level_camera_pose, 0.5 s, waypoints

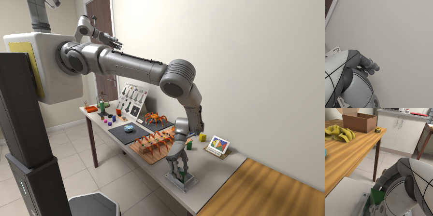R 100 524 549, 29 89 -35, -74 -2 -67, 26, tips 15 29 134, 25 71 135, 7 71 135, -11 47 60. L -323 -63 1222, 96 29 -3, 6 -31 -95, 104, tips 9 10 133, 25 -112 135, 6 -113 135, -11 -113 131. Base. Camera 570, 1 35 94, 100 -2 0
R525631387529589465426498433026t500500500i500500500m500500500r500500500 L419484556596529497506469405104t500500500i500500500m500500500r500500500 B500500500

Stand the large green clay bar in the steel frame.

R525631387529589465426498433028t500499500i500501500m500501500r500499500
